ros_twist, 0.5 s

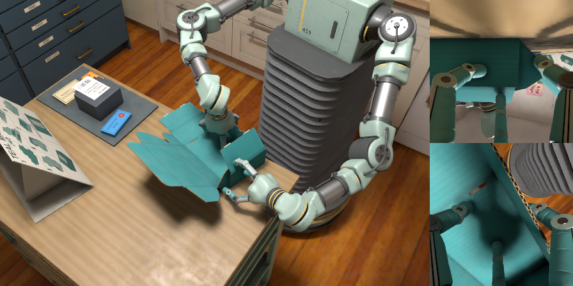R 482 -54 27, -24 -9 -97, -41 91 2, 79, tips 0 -54 146, 38 19 147, -43 17 145. L 580 108 66, -11 -94 -33, 88 7 -47, 72, tips 0 61 149, 30 -17 147, -31 -19 147. Base. Camera 1103 551 1031, -44 -46 -77, -71 70 -1

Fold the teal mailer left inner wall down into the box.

right_twist: {linear: {x: 0.000, y: 0.000, z: 0.000}, angular: {x: 0.00, y: 0.00, z: 0.00}}
right_gripper: {position: 0.064}
right_thumb: {thumb_x: 0.000, thumb_y: 0.000, thumb_z: 0.000}
right_index: {index_x: 0.000, index_y: 0.000, index_z: 0.000}
right_middle: {middle_x: 0.000, middle_y: 0.000, middle_z: 0.000}
left_twist: {linear: {x: 0.000, y: 0.000, z: 0.000}, angular: {x: 0.00, y: 0.00, z: 0.00}}
left_gripper: {position: 0.081}
left_thumb: {thumb_x: 0.000, thumb_y: 0.028, thumb_z: -0.002}
left_index: {index_x: 0.000, index_y: 0.000, index_z: 0.000}
left_middle: {middle_x: 0.000, middle_y: 0.000, middle_z: 0.000}
cmd_vel: {linear: {x: 0.000, y: 0.000}, angular: {z: 0.000}}
